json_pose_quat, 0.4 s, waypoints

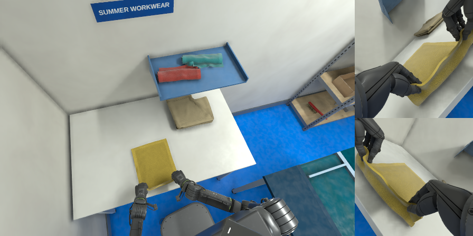R 393 9 56, 17 13 -98, 97 13 18, 0, tips 12 31 105, 17 42 105, 3 41 106, -11 38 102, -24 40 92. L 410 183 57, 16 -9 -98, -93 31 -18, 0, tips 13 -32 106, 23 -41 105, 3 -41 106, -10 -38 102, -23 -40 92. Base. Camera 232 129 1214, 40 -24 -88, -42 -91 6
{"right": {"position": [0.393, 0.009, 0.056], "rotation": [0.021, 0.650, 0.752, 0.103], "gripper": 0.000, "thumb": [0.012, 0.031, 0.105], "index": [0.017, 0.042, 0.105], "middle": [0.003, 0.041, 0.106], "ring": [-0.011, 0.038, 0.102], "little": [-0.024, 0.040, 0.092]}, "left": {"position": [0.410, 0.183, 0.057], "rotation": [0.036, -0.579, 0.810, -0.084], "gripper": 0.000, "thumb": [0.013, -0.032, 0.106], "index": [0.023, -0.041, 0.105], "middle": [0.003, -0.041, 0.106], "ring": [-0.010, -0.038, 0.102], "little": [-0.023, -0.040, 0.092]}, "base": [0.000, 0.000, 0.000]}

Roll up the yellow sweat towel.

{"right": {"position": [0.412, 0.008, 0.049], "rotation": [-0.048, 0.663, 0.746, 0.042], "thumb": [0.015, 0.053, 0.097], "index": [0.016, 0.030, 0.100], "middle": [0.004, 0.035, 0.103], "ring": [-0.011, 0.039, 0.102], "little": [-0.023, 0.041, 0.092]}, "left": {"position": [0.428, 0.181, 0.050], "rotation": [-0.023, -0.596, 0.803, -0.011], "thumb": [0.015, -0.056, 0.096], "index": [0.016, -0.030, 0.100], "middle": [0.004, -0.036, 0.103], "little": [-0.023, -0.041, 0.092]}, "base": [0.000, 0.000, 0.001]}
